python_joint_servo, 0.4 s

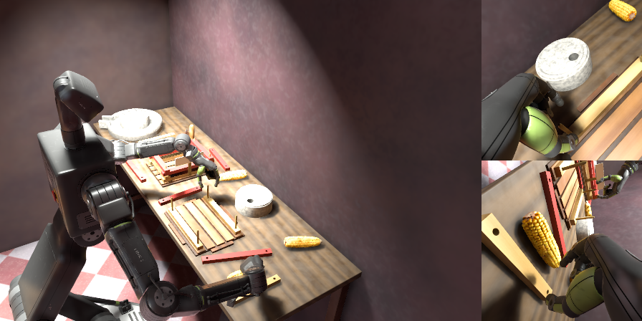R joints 3 62 -11 82 115 -56 -123, 462 -412 76, 59 5 -80, 1 100 7, 30, tips 15 16 124, 15 78 125, 6 44 74, -10 40 66, -21 39 60. L joints 40 28 -40 90 48 -66 20, 553 106 116, -9 -24 -97, -94 35 0, 30, tips 15 -16 124, 15 -78 125, 6 -44 74, -10 -41 65, -21 -39 59. Torso joints 447. Base. Camera -165 -1171 1175, 48 70 -53, 84 -54 5
right.servo_j([0.059, 1.083, -0.188, 1.437, 1.998, -0.979, -2.153])
right.gripper.move(0.030)
right.move_thumb(0.015, 0.016, 0.124)
right.move_index(0.015, 0.078, 0.125)
right.move_middle(0.006, 0.044, 0.074)
right.move_ring(-0.010, 0.040, 0.066)
right.move_little(-0.021, 0.039, 0.060)
left.servo_j([0.700, 0.496, -0.692, 1.574, 0.843, -1.152, 0.348])
left.gripper.move(0.030)
left.move_thumb(0.015, -0.016, 0.124)
left.move_index(0.015, -0.078, 0.125)
left.move_middle(0.006, -0.044, 0.074)
left.move_ring(-0.010, -0.041, 0.065)
left.move_little(-0.021, -0.039, 0.059)
torso.move(0.447)
base.move(0.000, 0.000, 0.000)

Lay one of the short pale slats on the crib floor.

right.servo_j([-0.019, 1.099, -0.176, 1.497, 1.954, -0.899, -2.159])
right.move_middle(0.006, 0.044, 0.073)
right.move_little(-0.021, 0.039, 0.059)
left.servo_j([0.751, 0.679, -0.660, 1.573, 1.087, -1.192, -0.066])
left.move_thumb(0.015, -0.015, 0.124)
left.move_ring(-0.010, -0.040, 0.066)
